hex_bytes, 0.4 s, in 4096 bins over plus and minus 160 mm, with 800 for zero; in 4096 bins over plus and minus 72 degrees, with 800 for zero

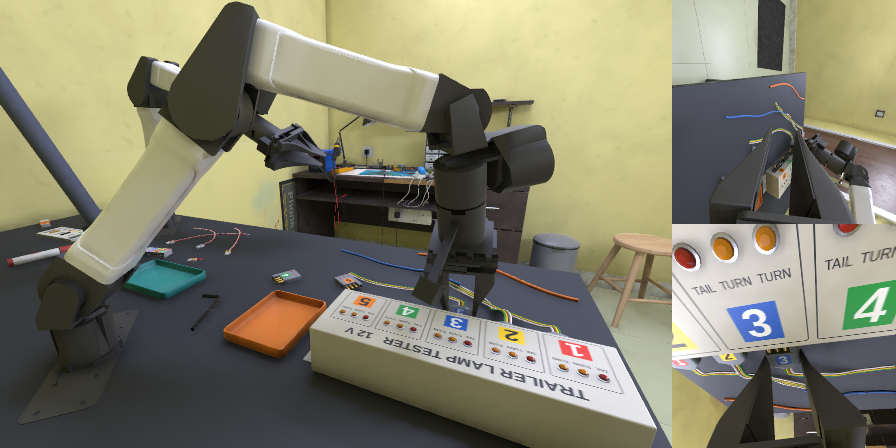R 162 238 374, 21 95 25, -90 8 44, 32. L -40 73 761, 81 52 -28, 39 -82 -41, 25. Camera 279, -1 30 96, 100 2 0

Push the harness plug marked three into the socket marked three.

80D80C8127F97F97F2B4A800800800800800800AB4
